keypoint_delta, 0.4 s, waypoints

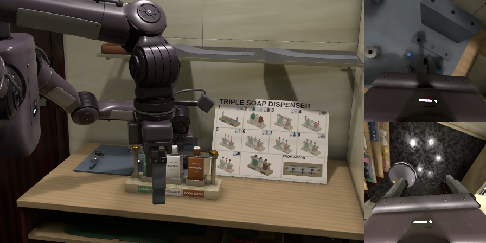R -46 353 838, 0 100 0, 16 0 -99, 110. L -22 680 1897, -10 87 48, 98 0 21, 9. Base. Camera 721, 0 28 96, 100 -1 0

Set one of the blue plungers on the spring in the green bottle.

R500500500500500500500500500 L494461485495500500504500502 B500500500
